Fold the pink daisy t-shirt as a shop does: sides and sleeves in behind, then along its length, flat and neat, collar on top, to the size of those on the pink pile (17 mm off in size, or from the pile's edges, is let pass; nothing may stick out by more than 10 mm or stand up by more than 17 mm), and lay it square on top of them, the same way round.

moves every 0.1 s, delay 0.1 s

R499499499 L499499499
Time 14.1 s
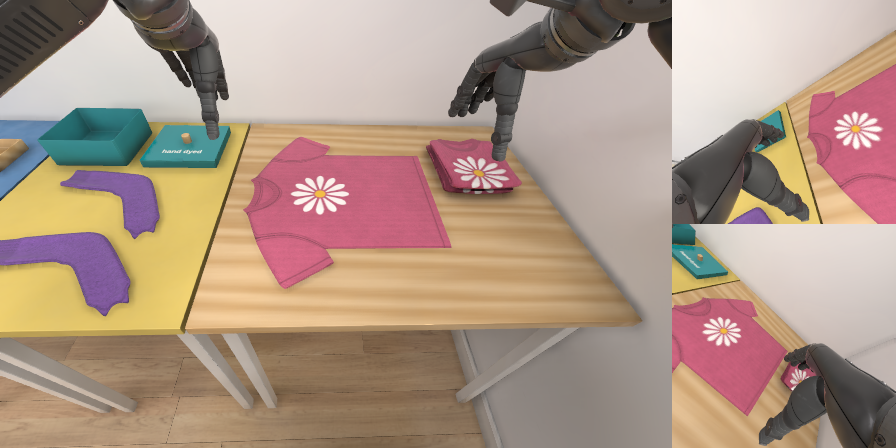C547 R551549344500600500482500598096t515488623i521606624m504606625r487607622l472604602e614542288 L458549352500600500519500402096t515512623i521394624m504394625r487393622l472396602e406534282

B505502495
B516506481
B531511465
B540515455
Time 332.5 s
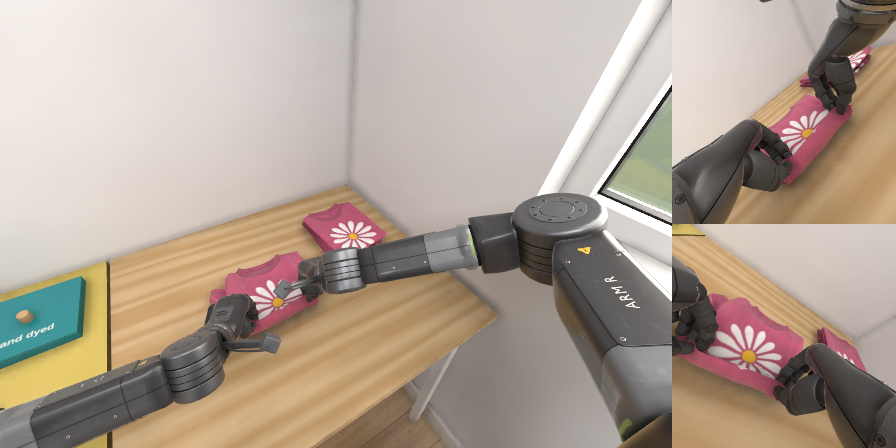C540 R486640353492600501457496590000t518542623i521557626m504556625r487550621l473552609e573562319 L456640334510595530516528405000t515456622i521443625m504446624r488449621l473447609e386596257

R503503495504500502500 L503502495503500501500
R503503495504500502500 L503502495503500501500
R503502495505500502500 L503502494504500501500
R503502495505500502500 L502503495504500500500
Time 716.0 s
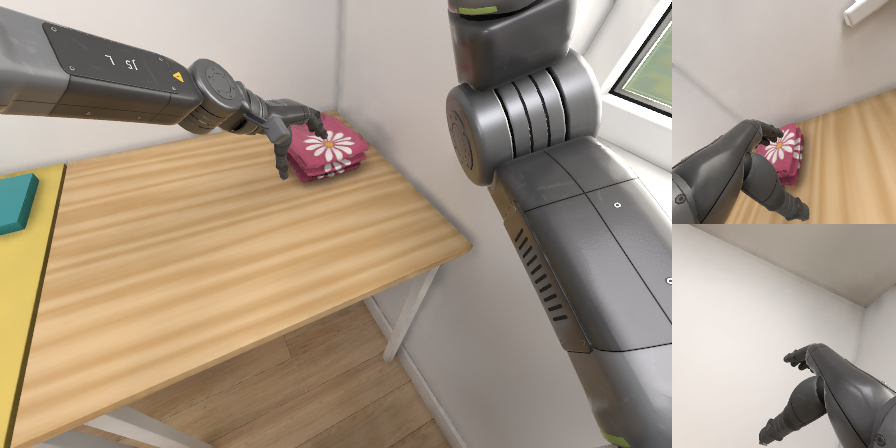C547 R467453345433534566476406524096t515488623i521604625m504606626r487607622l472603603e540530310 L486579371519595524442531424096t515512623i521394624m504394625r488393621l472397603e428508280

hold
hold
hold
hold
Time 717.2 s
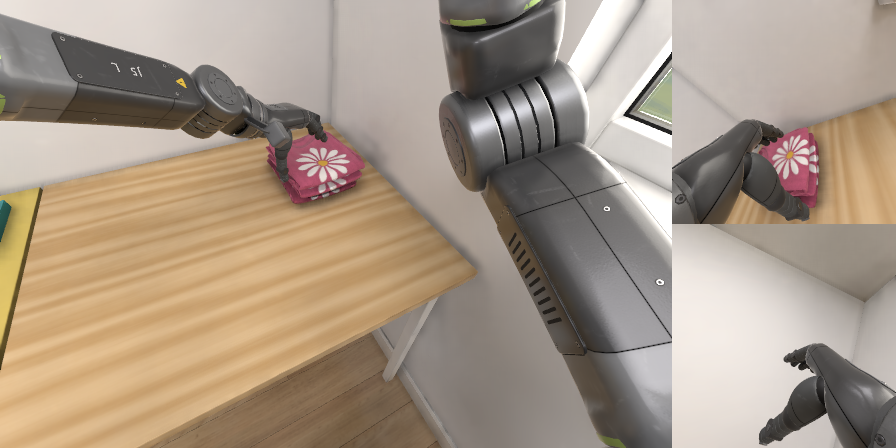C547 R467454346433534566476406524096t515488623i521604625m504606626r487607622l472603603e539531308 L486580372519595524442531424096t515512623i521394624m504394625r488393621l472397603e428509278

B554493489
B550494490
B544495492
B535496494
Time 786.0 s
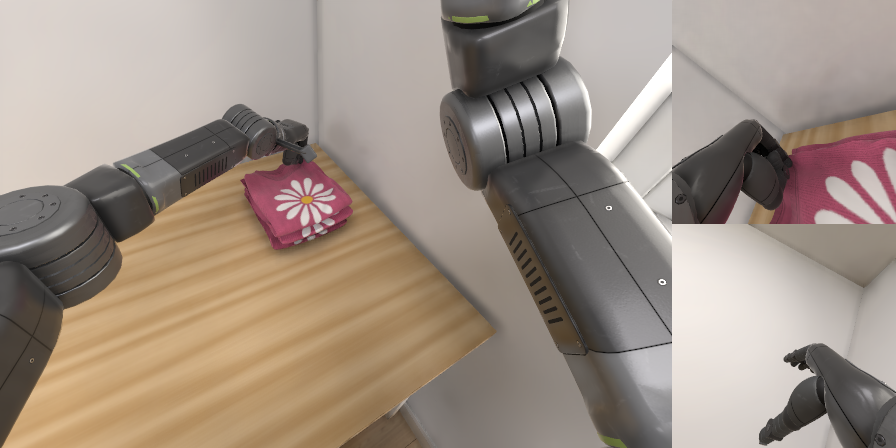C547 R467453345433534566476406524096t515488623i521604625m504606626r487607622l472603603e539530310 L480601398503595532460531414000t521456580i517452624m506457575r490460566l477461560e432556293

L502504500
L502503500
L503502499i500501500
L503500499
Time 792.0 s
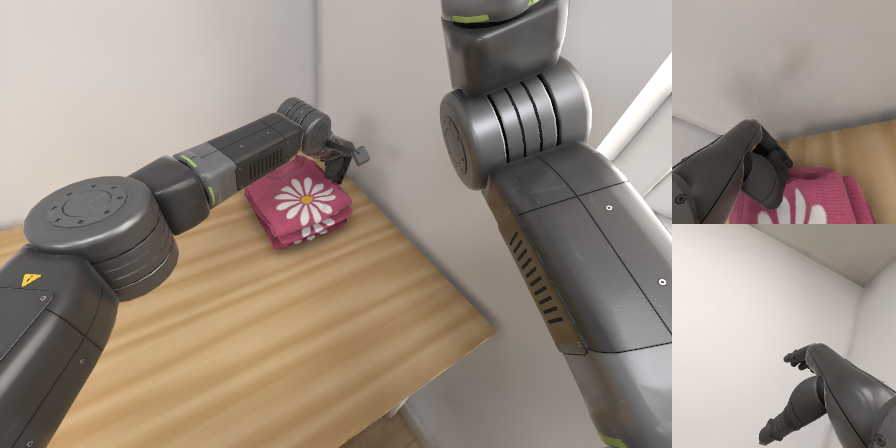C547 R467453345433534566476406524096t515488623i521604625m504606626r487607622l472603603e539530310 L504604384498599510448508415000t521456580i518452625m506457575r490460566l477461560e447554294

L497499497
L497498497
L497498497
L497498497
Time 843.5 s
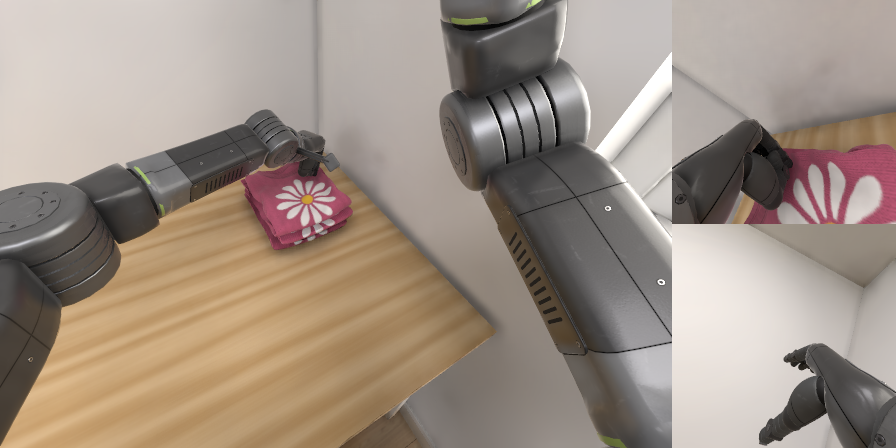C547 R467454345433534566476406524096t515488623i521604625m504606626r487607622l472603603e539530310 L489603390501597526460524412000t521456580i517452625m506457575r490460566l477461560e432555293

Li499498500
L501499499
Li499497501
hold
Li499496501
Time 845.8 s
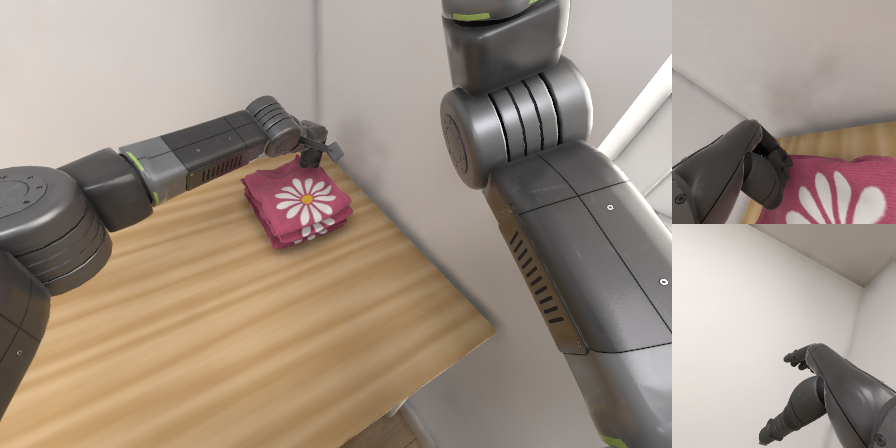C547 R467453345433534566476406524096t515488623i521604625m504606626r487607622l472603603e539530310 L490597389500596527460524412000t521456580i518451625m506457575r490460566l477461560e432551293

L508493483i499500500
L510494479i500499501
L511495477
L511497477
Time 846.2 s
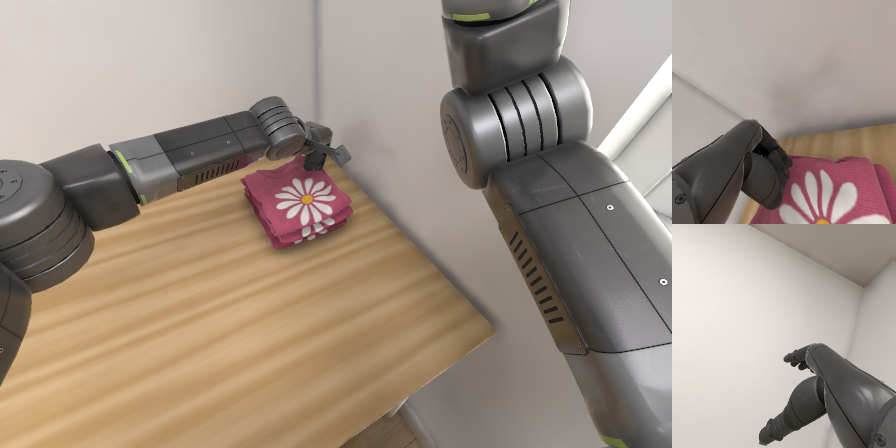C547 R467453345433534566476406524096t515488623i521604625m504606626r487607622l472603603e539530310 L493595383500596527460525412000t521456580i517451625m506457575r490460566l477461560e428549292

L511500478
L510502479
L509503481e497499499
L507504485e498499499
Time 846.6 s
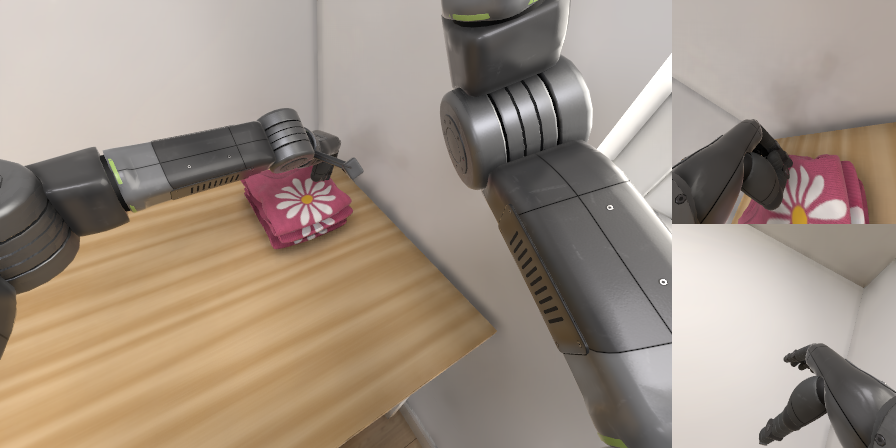C547 R467453345433534566476406524096t515488623i521604625m504606626r487607622l472603603e539530310 L497596375500596527460525412000t521456580i517452625m506457575r490460566l477461560e425548291

L504505491
L502507495
L501508498
L501507499
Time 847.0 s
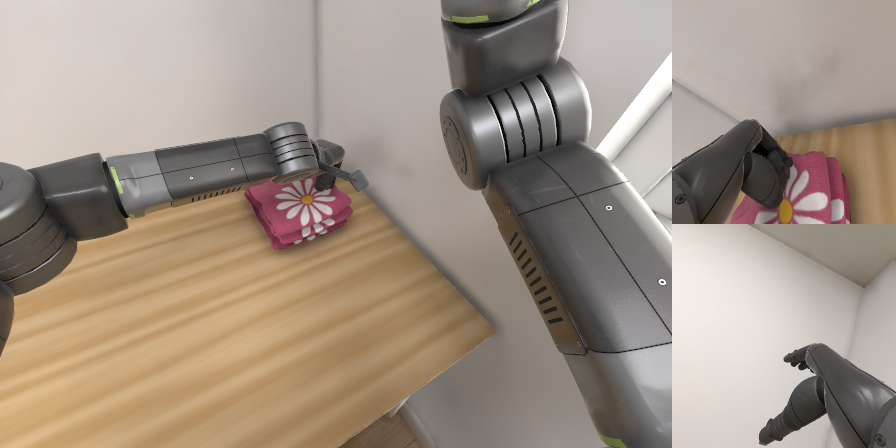C547 R467453345433534566476406524096t515488623i521604625m504606626r487607622l472603603e539530310 L499598372500596527460525412000t521456580i517452625m506457575r490460566l477461560e425548291

L502506499
L502504499
L502503499
L501501500
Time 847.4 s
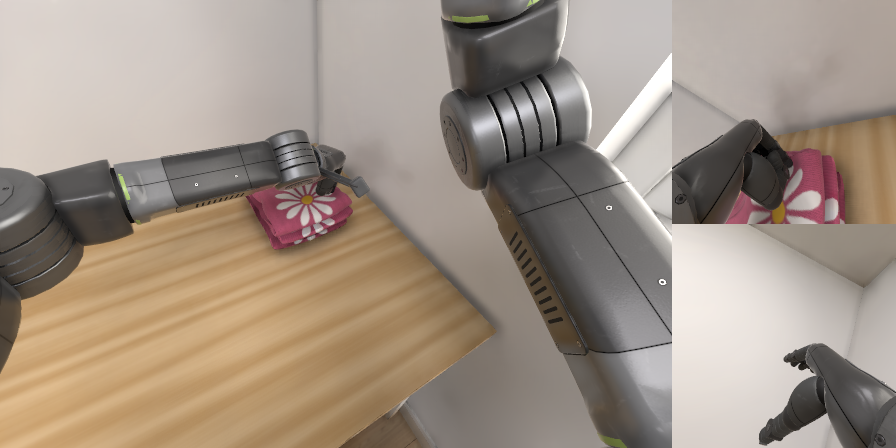C547 R467453345433534566476406524096t515488623i521604625m504606626r487607622l472603603e539530310 L499601372500596527460524412000t521456580i517452625m506457575r490460566l477461560e425550292

L502500500
L502500501
L503500500
L502500500
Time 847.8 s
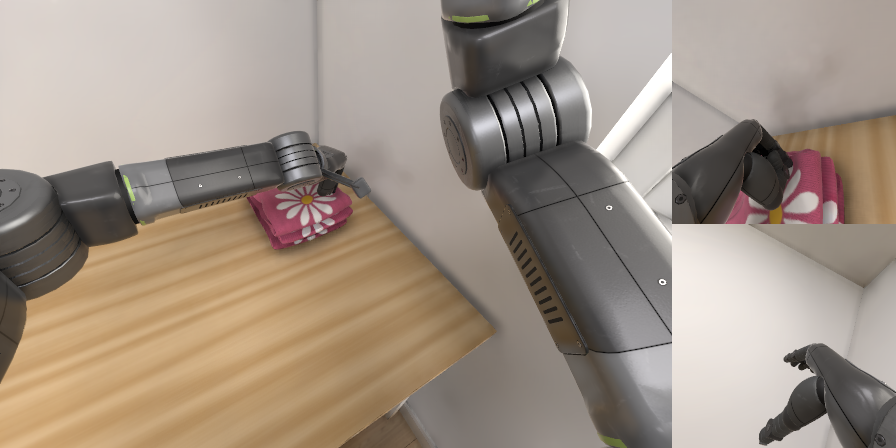C547 R467453345433534566476406524096t515488623i521604625m504606626r487607622l472603603e539530310 L500602373500596527460524412000t521456580i517452625m506457575r490460566l477461560e426551292

L502499500
hold
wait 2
L499496499
L499494499
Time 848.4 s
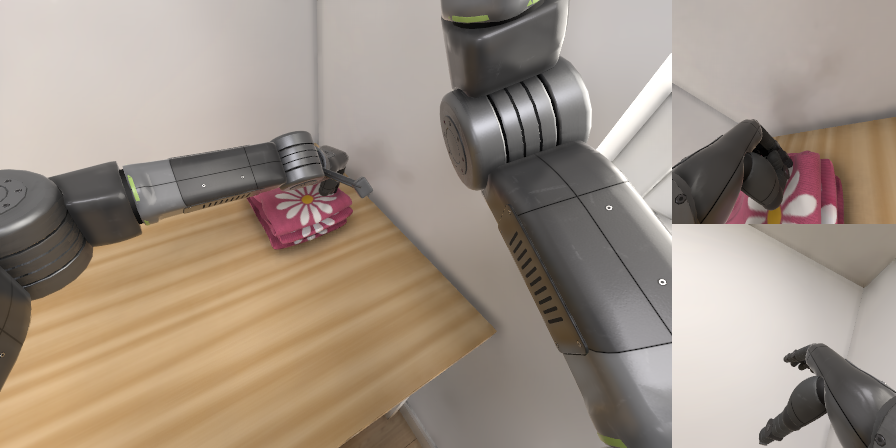C547 R467453345433534566476406524096t515488623i521604625m504606626r487607622l472603603e539530310 L501602373500596527460524412000t521456580i517452625m506457575r490460566l477461560e427551292

L499491499
L499490499
L499489499
L499488500
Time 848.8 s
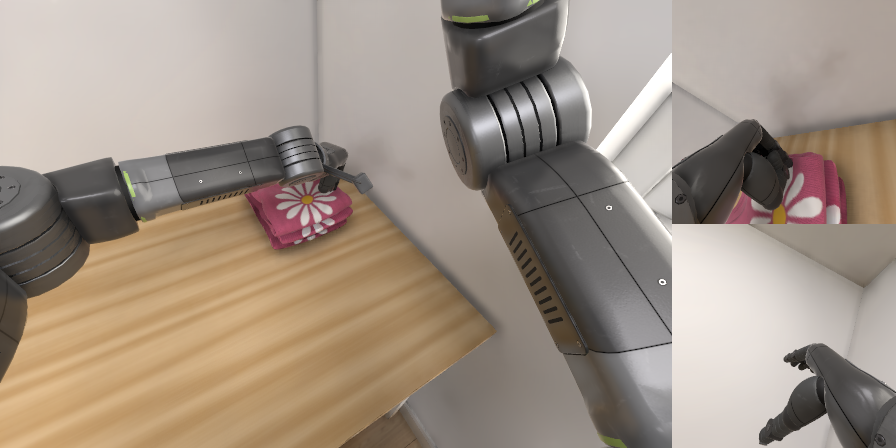C547 R467453345433534566476406524096t515488623i521604625m504606626r487607622l472603603e539530310 L500599373500596527460524412000t521456580i517452625m506457575r490460566l477461560e427550292

L499487501
L498486503499500499500
L496487507498500499500
L494487512497499498500e506494501
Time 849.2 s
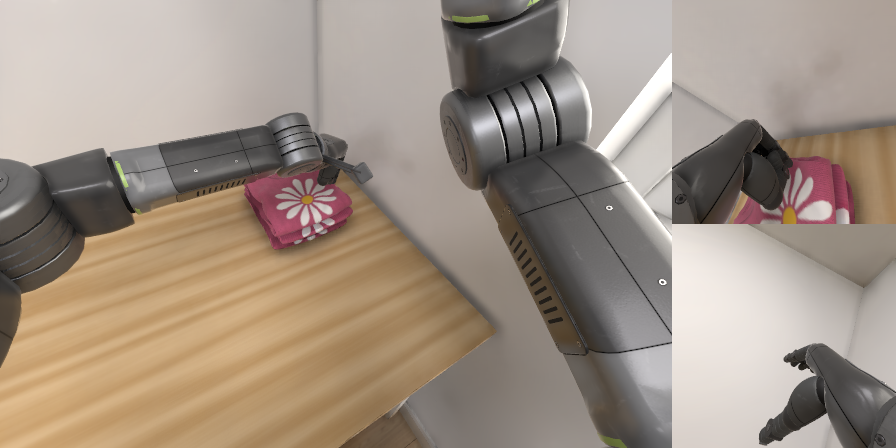C547 R467453345433534566476406524096t515488623i521604625m504606626r487607622l472603603e539530310 L500595374501596526460524412000t521456580i517452625m506457575r490460566l477461560e426548292

L493487518497498498500e511494502
L492487521496497497500e515495503
L492489522496497497500
L490489523496497497500
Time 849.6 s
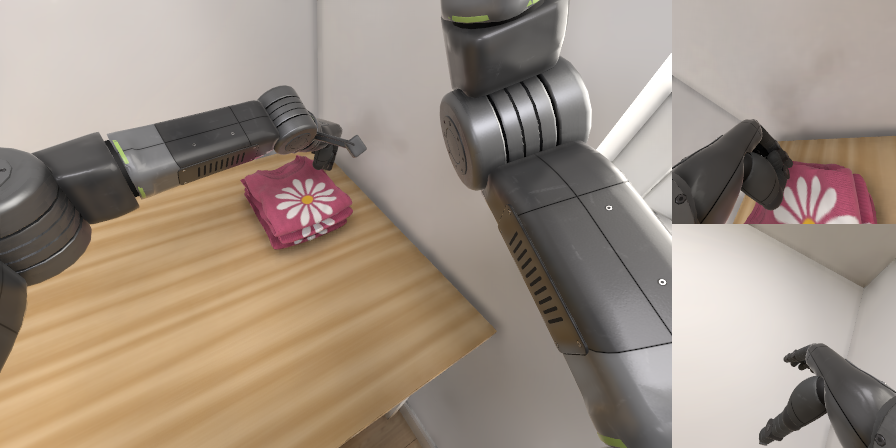C547 R467453345433534566476406524096t515488623i521604625m504606626r487607622l472603603e539530310 L498591379502597523462522410000t521456580i517452625m506457575r490460566l477461560e430545292

L491491521497498498500
L492492518497498498500
L496495510
hold
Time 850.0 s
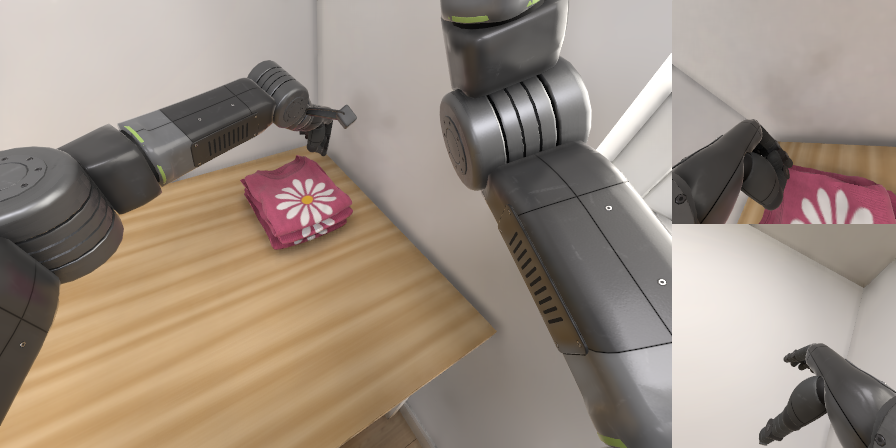C547 R467453345433534566476406524096t515488623i521604625m504606626r487607622l472603603e539530310 L494588387505598517466518408000t521456580i517452625m506457575r490460566l477461560e437546293

L500499499
hold
hold
L494500497501500501500
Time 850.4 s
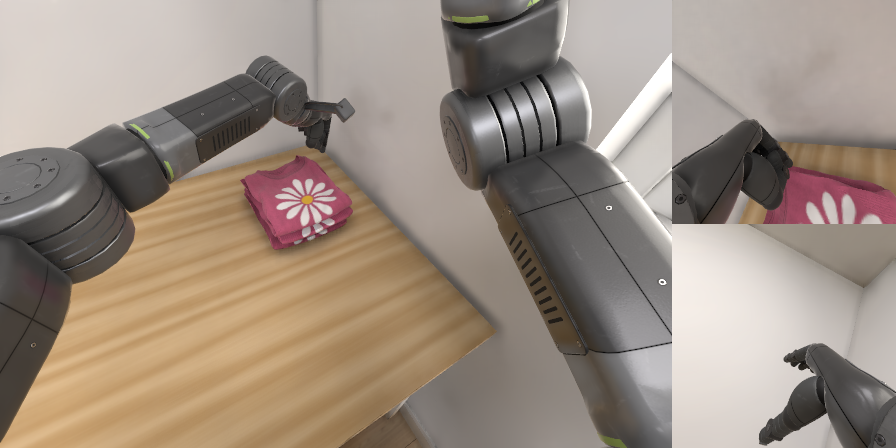C547 R467453345433534566476406524096t515488623i521604625m504606626r487607622l472603603e539530310 L494587389506599516467517407000t521456580i517452625m506457575r490460566l477461560e439546294

L488501496503501501500
L483503494504502502500
L481504494504502502500
L481505493504502503500
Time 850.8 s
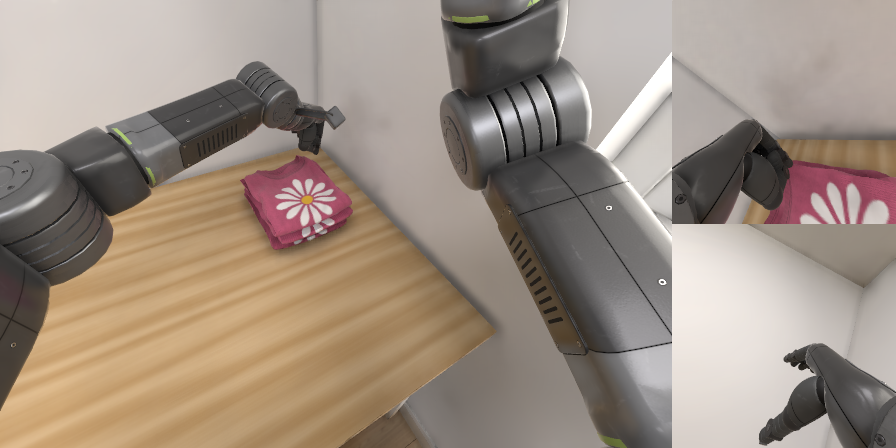C547 R467453345433534566476406524096t515488623i521604625m504606626r487607622l472603603e539530310 L489588388504598520465520409000t521456580i517452625m506457575r490460566l477461560e433546293

L480505494504502502500
L482506494504503502500
L483508494503502502500e482502495
L486510494502502502500
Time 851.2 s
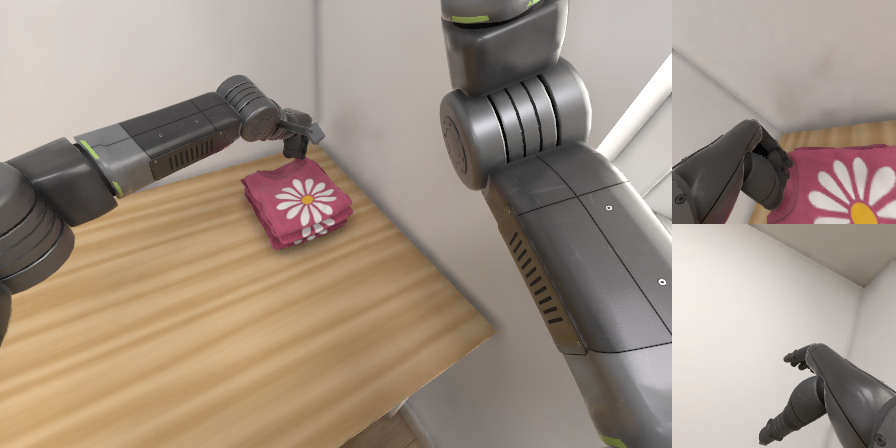C547 R467453345433534566476406524096t515488623i521604625m504606626r487607622l472603603e539530310 L482591387502597525461524411000t521456580i517452625m506457575r490460566l477461560e424548291

L489510495
L492511495
L495512496
L496513497
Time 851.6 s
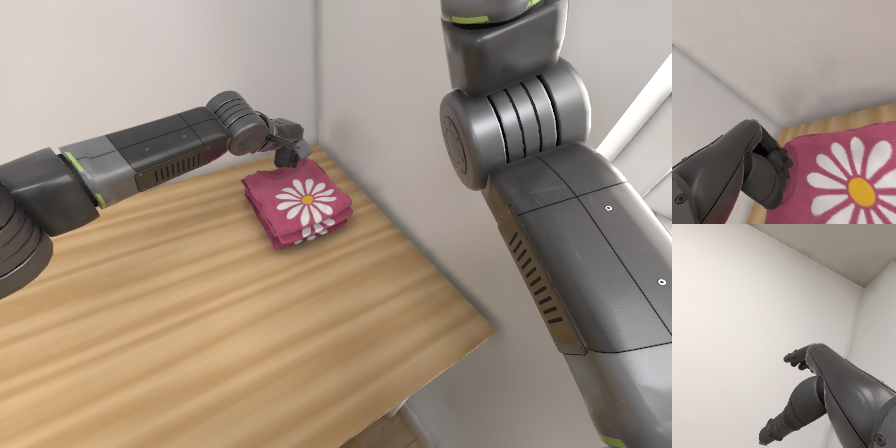C547 R467453345433534566476406524096t515488623i521604625m504606626r487607622l472603603e539530310 L478595385501597526460524412000t521456580i517452625m506457575r490460566l477461560e419549290

L498512497
L499511498501500500500
L500509498
L500508499
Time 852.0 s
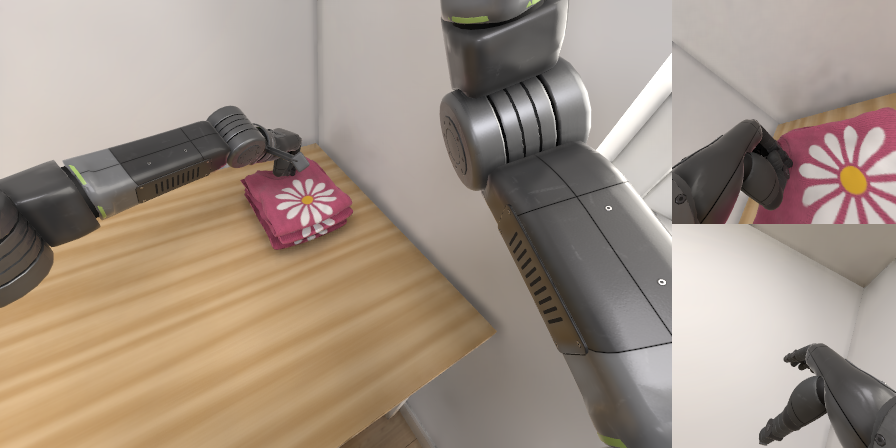C547 R467454345433534566476406524096t515488623i521604625m504606626r487607622l472603603e539530310 L477600385501596526460525412000t521456580i517452625m506457575r490460566l477461560e418552289

L500506499
L500506499
L500504499
hold
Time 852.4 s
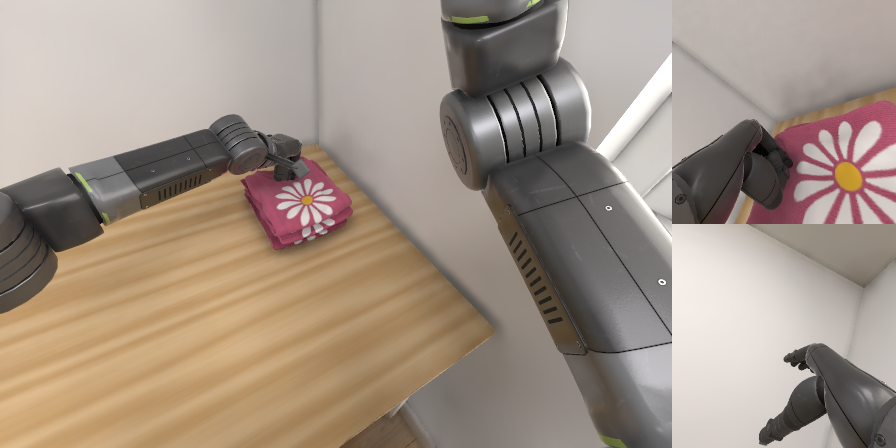C547 R467453345433534566476406524096t515488623i521604625m504606626r487607622l472603603e539530310 L477603385501596527460525412000t521456580i517452625m506457575r490460566l477461560e418554289

L501500499
L501500499
Li499500500
hold
L500499499
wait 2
L500496499
L500493499
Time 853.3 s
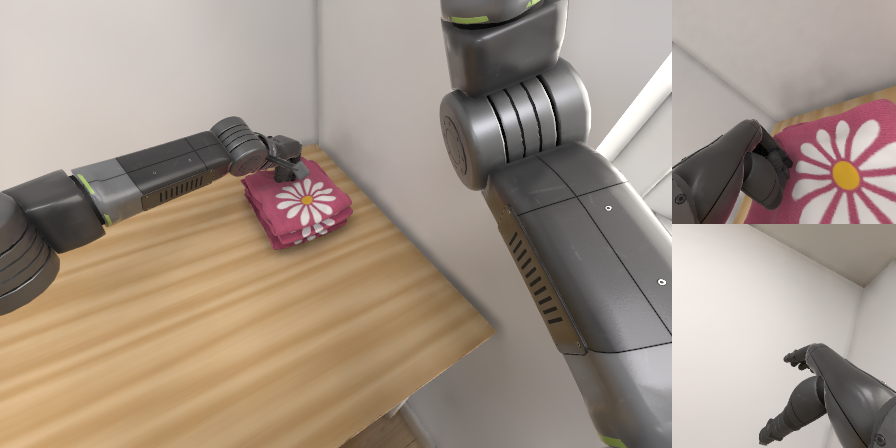C547 R467454345433534566476406524096t515488623i521604625m504606626r487607622l472603603e539530310 L477604385501596527460525412000t521456580i517452625m506457575r490460566l477461560e418554289

L500490499500500501500
L500489498
L501489498
L501489498
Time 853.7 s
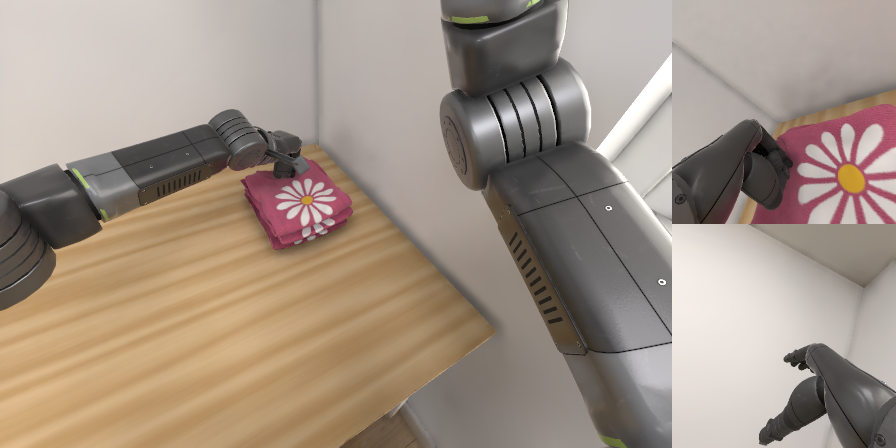C547 R467454345433534566476406524096t515488623i521604625m504606626r487607622l472603603e539530310 L477601385500596526460524412000t521456580i517452625m506457575r490460566l477461560e418553289

L500489498
L500490497e499493500
L498492494500501500500
L496493489500502499500
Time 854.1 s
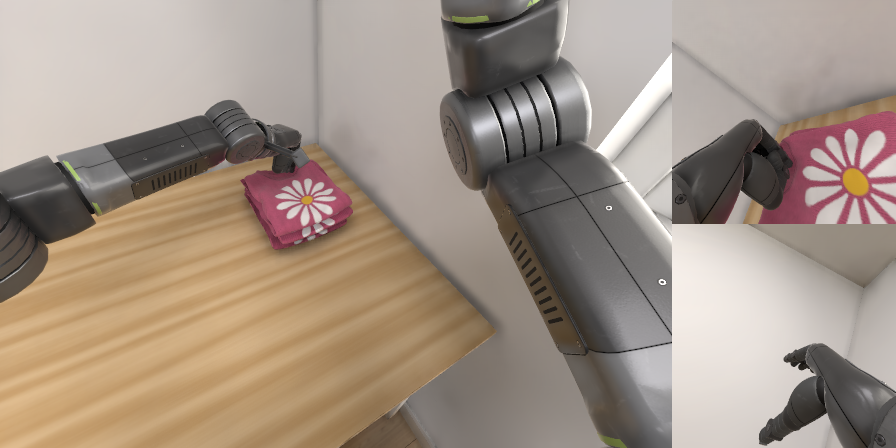C547 R467453345433534566476406524096t515488623i521604625m504606626r487607622l472603603e539530310 L477597384500596526460524412000t521456580i517452625m506457575r490460566l477461560e417551289

L492493483501502499500
L490494478501503499500
L488495475501503498500
L488496475501503498500
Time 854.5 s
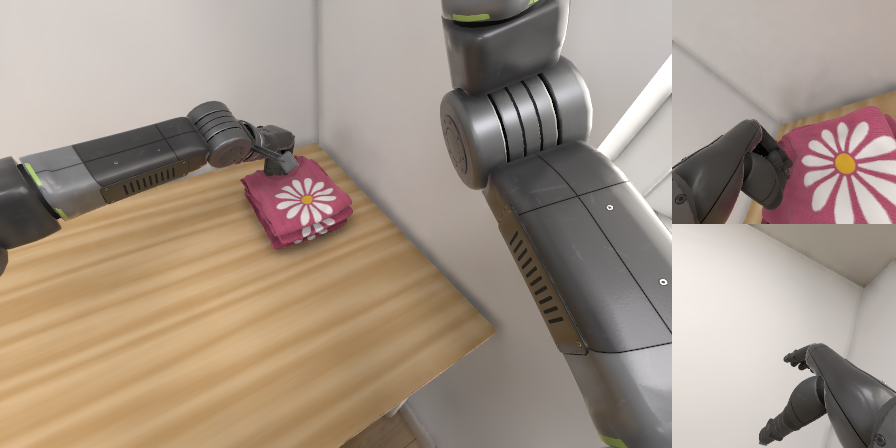C547 R467453345433534566476406524096t515488623i521604625m504606626r487607622l472603603e539530310 L474595378502596528457526413000t521456580i517452625m506457575r490460566l477461560e410549286

L489498476501503498500
L491500478501503498500
L493502480501503498500e481502487
L494504482501503498500e484502488
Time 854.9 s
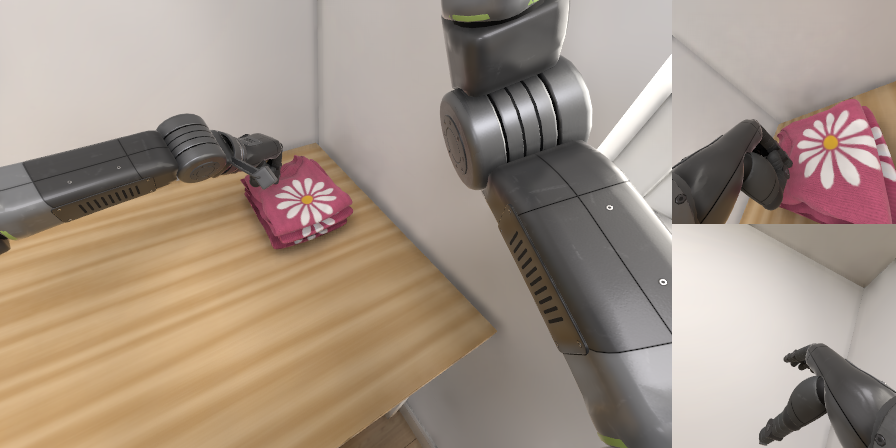C547 R467453345433534566476406524096t515488623i521604625m504606626r487607622l472603603e539530310 L470595369506595529455529416000t521456580i517452625m506457575r490460566l477461560e400550280

L496505486501503498500
L497505490
L499506494
L500507497
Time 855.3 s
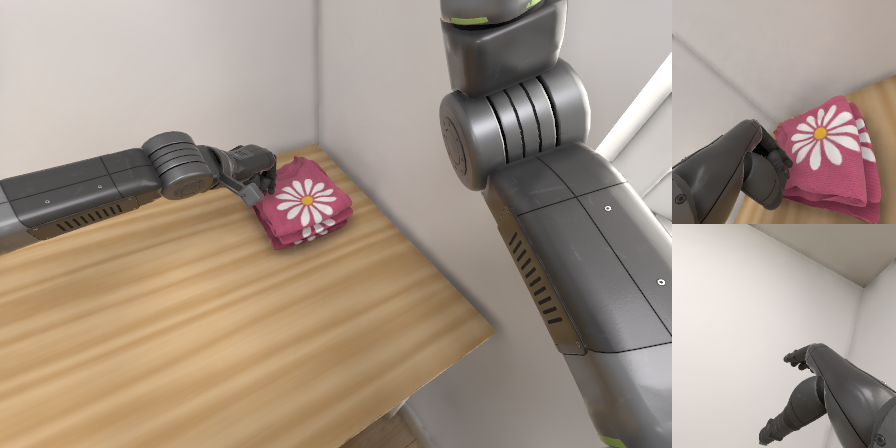C547 R467454345433534566476406524096t515488623i521604625m504606626r487607622l472603603e540530310 L468597365509595530453531417000t521456580i517452625m506457575r490460566l477461560e395552277

L500508499
L500507499
L500506498
L499504498
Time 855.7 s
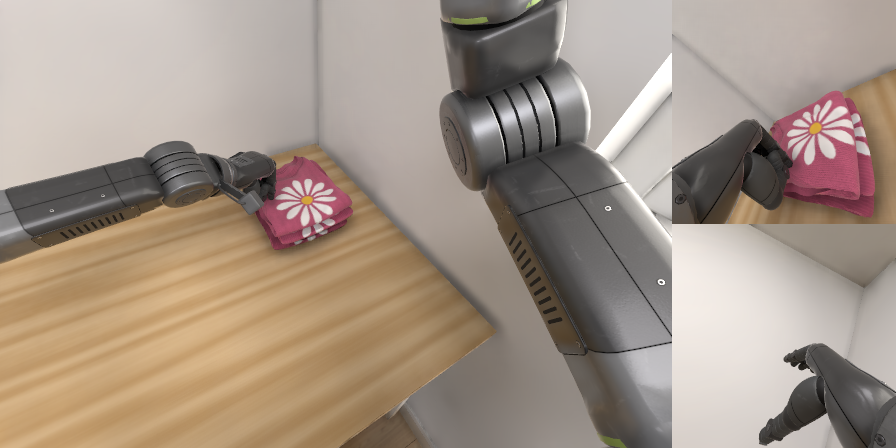C547 R467454345433534566476406524096t515488623i521604625m504606626r487607622l472603603e539530310 L468600364509595530453530417000t521456580i517452625m506457575r490460566l477461560e395553276

L499503498
L499502498
L499501498
L499501498
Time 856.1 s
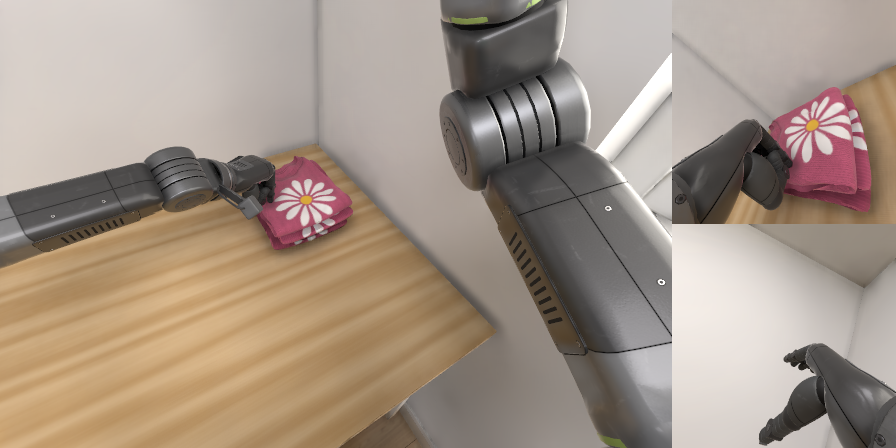C547 R467454345433534566476406524096t515488623i521604625m504606626r487607622l472603603e539530310 L467602364509595530453530417000t521456580i517452625m506457575r490460566l477461560e394555276

L499500498
L499500498
hold
Li500501500
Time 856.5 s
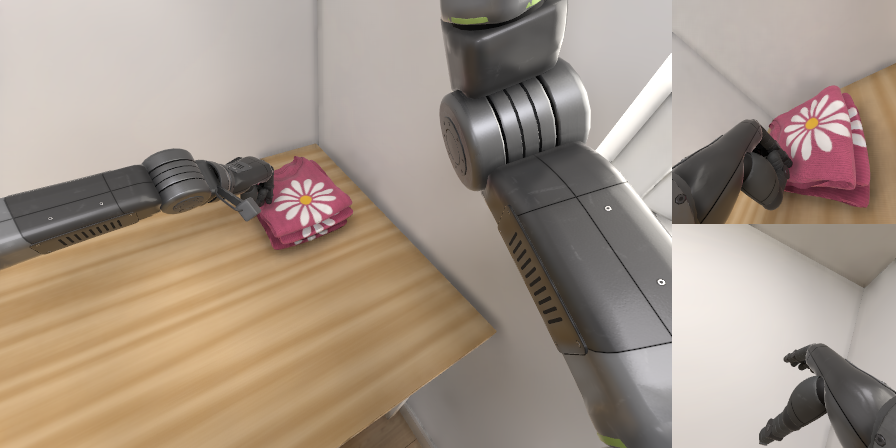C547 R467454345433534566476406524096t515488623i521604625m504606626r487607622l472603603e539530310 L466602363509595530453531417000t521456580i517452625m506457575r490460566l477461560e394555275

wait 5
L501499500
hold
hold
L501499499
hold
L501498499
L501496499
L501493498501500500500
L501491498
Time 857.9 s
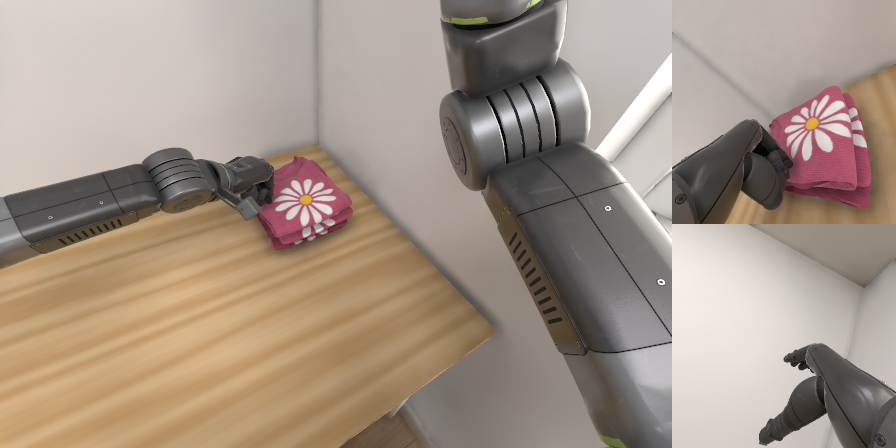C547 R467454345433534566476406524096t515488623i521604625m504606626r487607622l472603603e539530310 L467602364509595530453530417000t521456580i517452624m506457575r490460566l477461560e394555275

L501490499
L502490499
L502489499
L502488499
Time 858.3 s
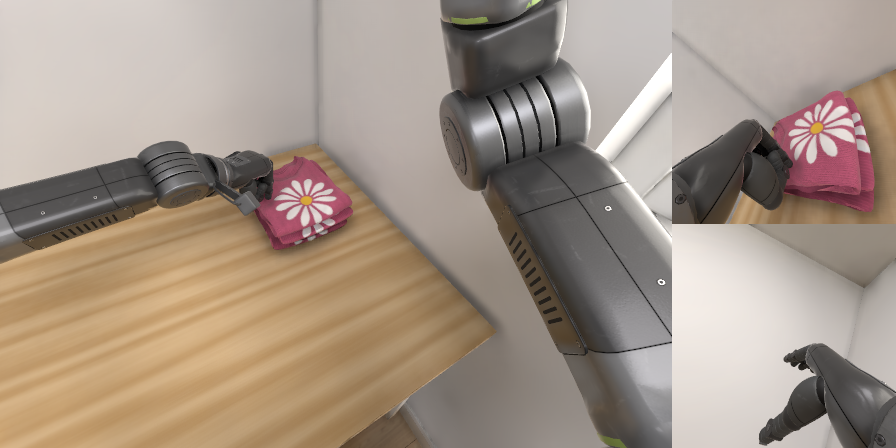C547 R467454345433534566476406524096t515488623i521604625m504606626r487607622l472603603e539530310 L467599363509595531453531417000t521456580i517452624m506457575r490460566l477461560e393554275

L503487501
L505486504
L509485508e511489509
L514485512499501500500
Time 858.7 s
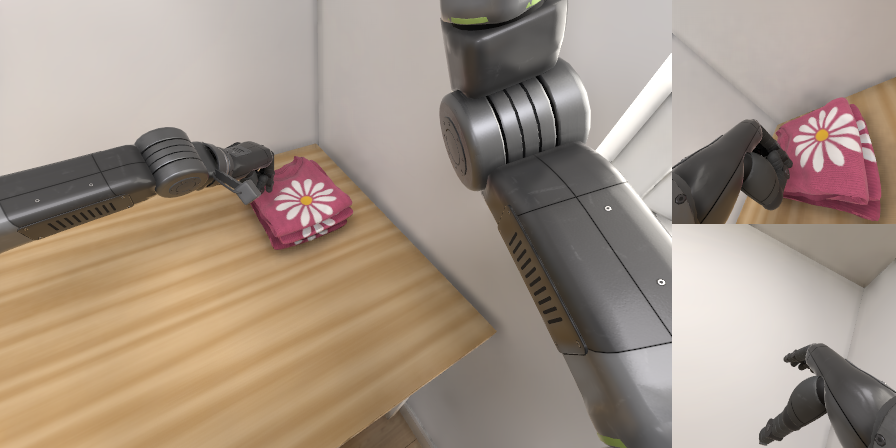C547 R467454345433534566476406524096t515488623i521604625m504606626r487607622l472603603e540530310 L468594365509595531453531417000t521456580i517452624m506457575r490460566l477461560e394551276

L517486515
L519486517499501500500
L519486518499501500500
L519487518499502501500
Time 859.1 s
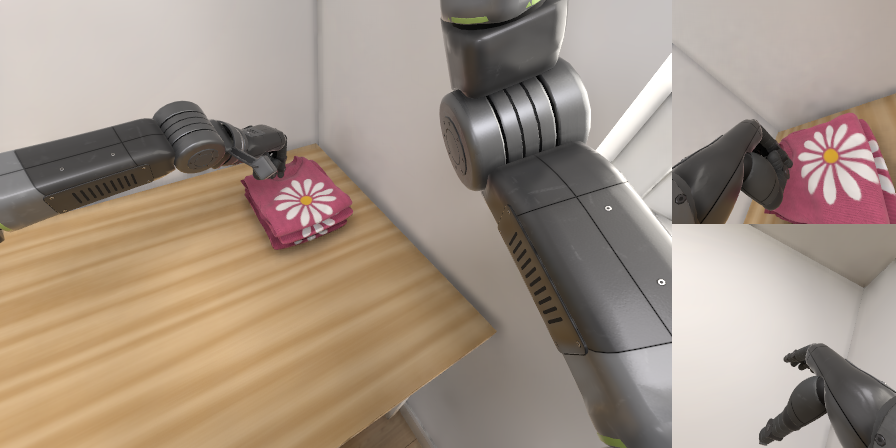C547 R467454345433534566476406524096t515488623i521604625m504606626r487607622l472603603e539530310 L474589371510595529452530418000t521456580i517452624m506457575r490460566l477461560e401547280

L518489517499502501500
L516490515499501500500
L512492511
L507495505500500500500
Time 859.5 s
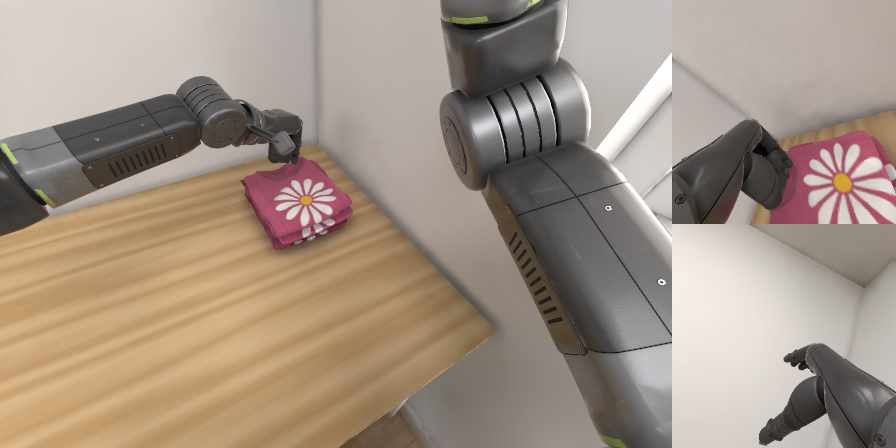C547 R467454345433534566476406524096t515488623i521604625m504606626r487607622l472603603e539530310 L480585377510596527450528418000t521456580i517452624m506457575r490460566l477461560e410546286

L502498500
hold
hold
hold
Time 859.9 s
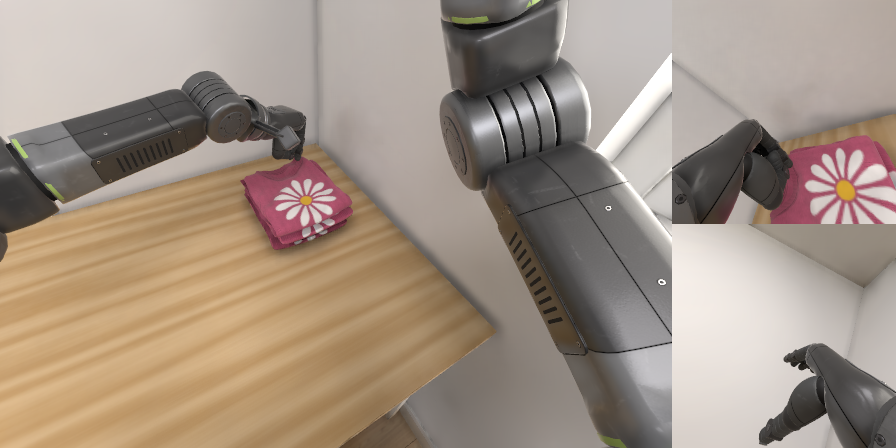C547 R467454345433534566476406524096t515488623i521604625m504606626r487607622l472603603e539530310 L481584378510596527450528418000t521456580i517452624m506457575r490460566l477461560e412545287

hold
L504500504500499500500
L507501508500497500500
L510502512500496500500
L510503513501496500500
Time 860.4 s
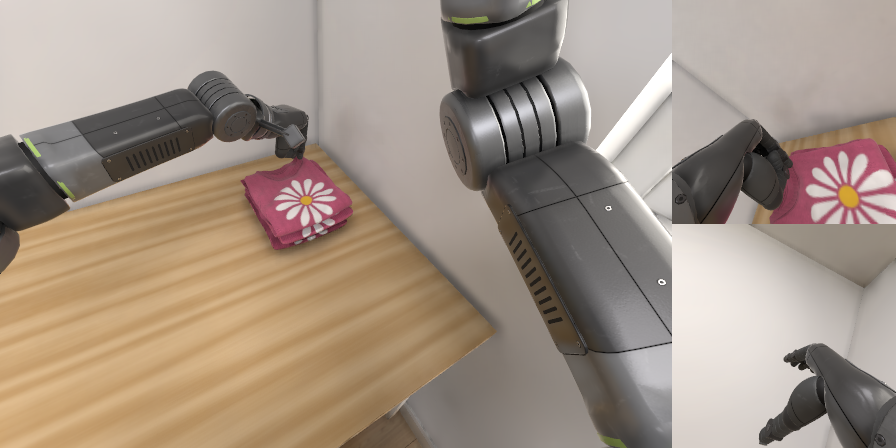C547 R467454345433534566476406524096t515488623i521604625m504606626r487607622l472603603e539530310 L483585380509596527452528417000t521456580i517452624m506457575r490460566l477461560e414546288

L510503514501496500500
L510503514501495500500
L511504514501495500500
L511505515501495501500e526501507
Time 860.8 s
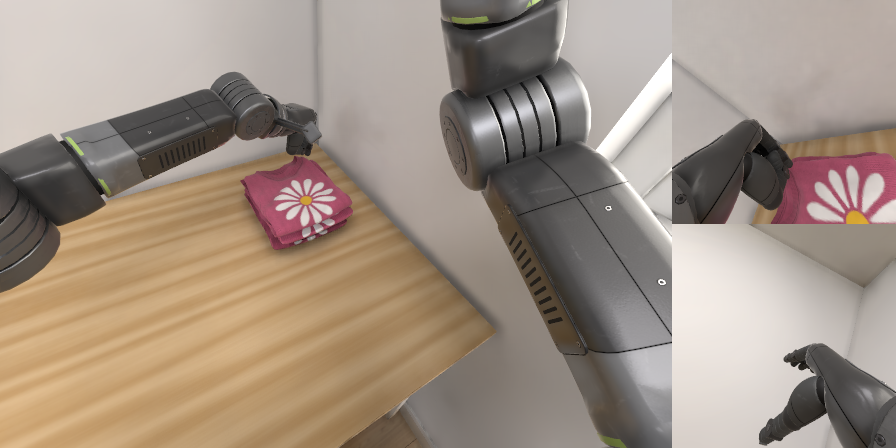C547 R467454345433534566476406524096t515488623i521604625m504606626r487607622l472603603e539530310 L487587386508596528457528414000t521456580i517452624m506457575r490460566l477461560e422547290

L511505515501495501500
L510505515501495500500
L509506513501496500500
L508508513501496500500
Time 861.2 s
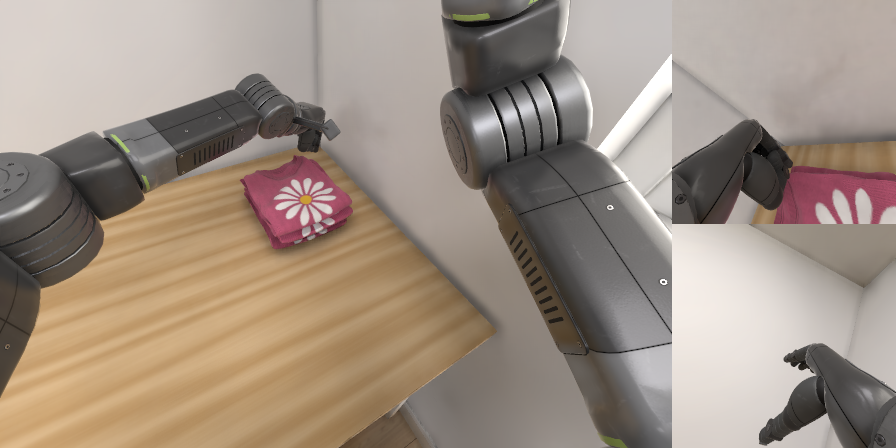C547 R467453345433534566476406524096t515488623i521604625m504606626r487607622l472603603e539530310 L490589392505596529462529412000t521456580i517452624m506457575r490460566l477461560e431547293

L507508512
L506510512500497500500
L505512511
L505512511500498500500
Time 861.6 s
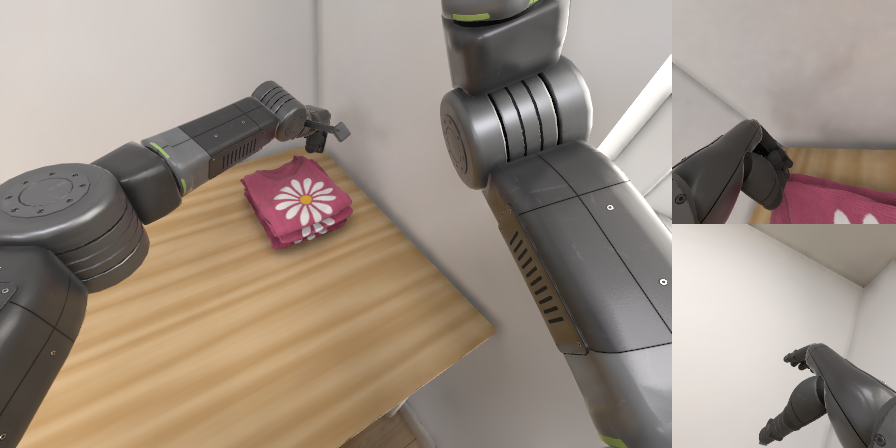C547 R467453345433534566476406524096t515488623i521604625m504606626r487607622l472603603e539530310 L493593398504596529466529411000t521456580i517452624m506457575r490460566l477461560e441550294

L504513508501498500500
L503512506
L501513503
L499512501
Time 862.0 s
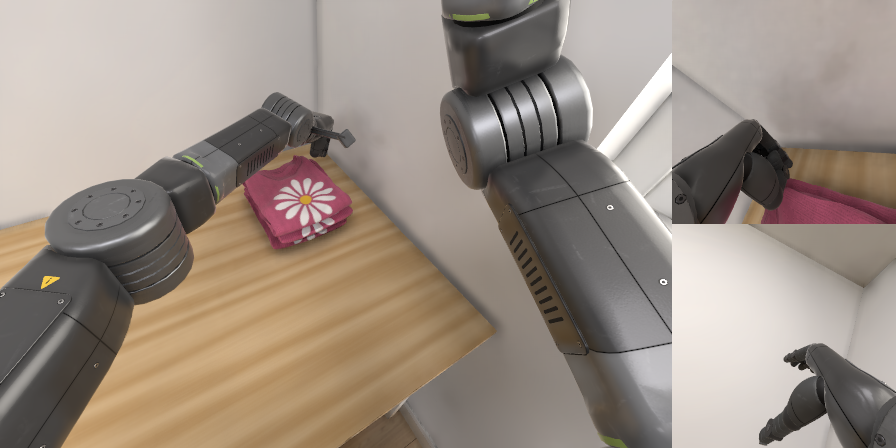C547 R467453345433534566476406524096t515488623i521604625m504606626r487607622l472603603e539530310 L494598401504595530467529410000t521456580i517452624m506457575r490460566l477461560e451554294

L498511499
L498511498
L498508497
L498504496
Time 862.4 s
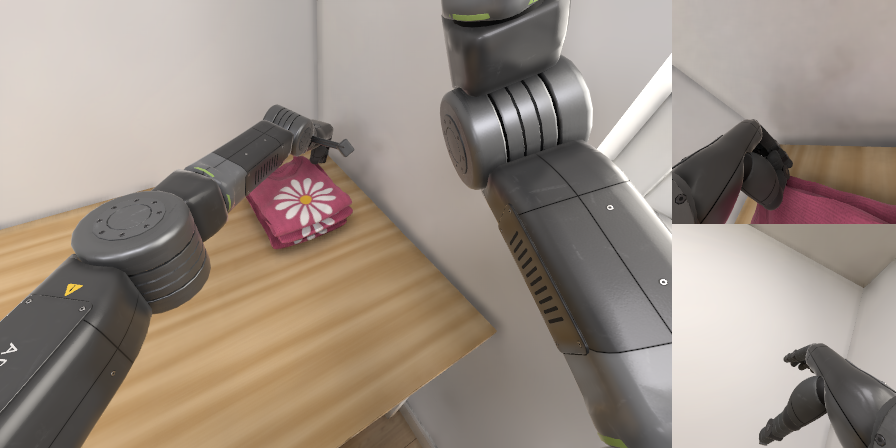C547 R467453345433534566476406524096t515488623i521604625m504606626r487607622l472603603e539530310 L494603402503595530467529410000t521456580i517452624m506457575r490460566l477461560e455557293

L496501496
L494499495
L494499495
L494498494
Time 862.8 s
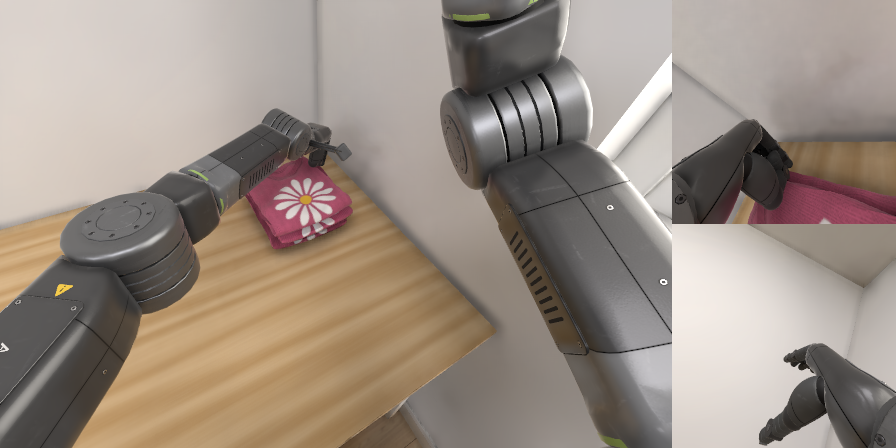C547 R467453345433534566476406524096t515488623i521604625m504606626r487607622l472603603e539530310 L493604401503595530467529410000t521456580i517452624m506457575r490460566l477461560e452558293

L495499495
L495498495
L496499495
L496498496
